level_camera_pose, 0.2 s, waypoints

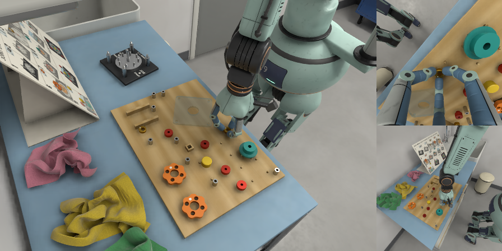R 145 584 478, 0 100 0, -69 0 -72, 16, tips 0 -16 146, 14 8 146, -14 8 146. Base. Camera 606, 4 77 64, 100 -6 0
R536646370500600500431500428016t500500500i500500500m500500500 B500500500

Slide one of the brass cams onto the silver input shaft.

R536645370500600500430500428001t500505497i492496496m507496496
